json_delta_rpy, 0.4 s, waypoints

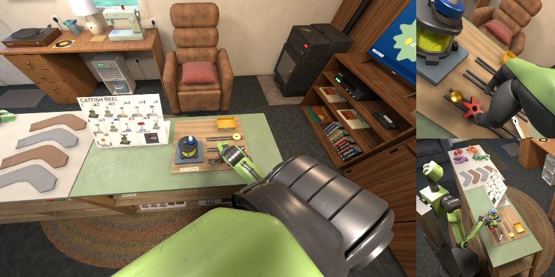R 381 -275 68, 0 0 -100, 93 -37 0, 26, tips 15 19 124, 15 74 125, 6 44 71, -10 41 63. Base. Head -31 56. Camera 111 -37 759, 48 -29 -83, -51 -86 0

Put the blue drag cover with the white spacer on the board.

{"arm": {"position": {"x": -0.4, "y": -0.4, "z": 1.9}, "rotation": {"roll": 0.0, "pitch": 0.1, "yaw": -0.1}, "grip": 0.30, "thumb": {"thumb_x": 0.0, "thumb_y": -3.0, "thumb_z": 1.0}, "index": {"index_x": 1.0, "index_y": 5.0, "index_z": 1.0}, "middle": {"middle_x": 0.0, "middle_y": -0.4, "middle_z": 7.7}, "ring": {"ring_x": 0.0, "ring_y": -0.6, "ring_z": 2.8}}, "base": {"forward": -0.1, "left": 0.0, "turn_left": 0.0}, "head": {"pan": 0.1, "tilt": 0.0}}
